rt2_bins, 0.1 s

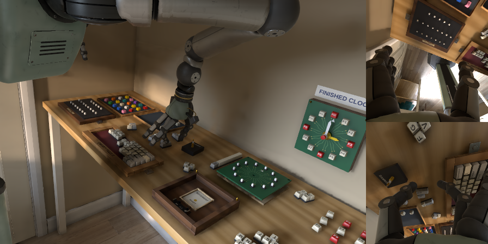R 431 -226 896, 1 11 -99, -90 43 4, 40, tips 0 -29 145, 23 102 129, 0 28 147, -23 103 129. L 476 320 1082, 0 0 -100, 0 -100 0, 126, tips 0 76 145, 23 -74 147, 0 -74 147, -23 -74 147. Base. Camera -318 -627 1317, 82 41 -39, 49 -86 12

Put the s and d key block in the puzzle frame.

0 131 108 128 130 125 126 175 128 128 128 128 128 128 128 128 128 128 128 128 128 128 128 128 128 128 0 128 128 128 128 128 128 128 128 128 128 128 128 128 128 128
